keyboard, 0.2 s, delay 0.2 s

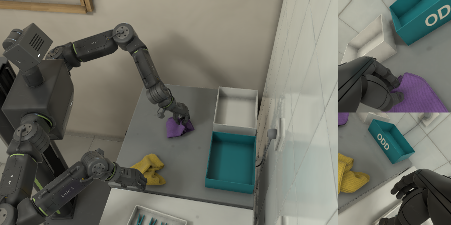R -190 1028 579, 0 100 0, 99 0 14, 44, tips 12 11 104, 18 67 105, 3 68 106, -10 68 102, -23 70 92. L -18 1103 914, -7 100 0, -99 -7 -9, 2, tips 13 -33 103, 18 -48 105, 4 -48 105, -10 -44 102, -24 -45 92. Base. Camera 1160, -5 75 66, 100 6 0

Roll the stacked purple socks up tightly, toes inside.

L> a20 r11 w1 e2 l4 x2
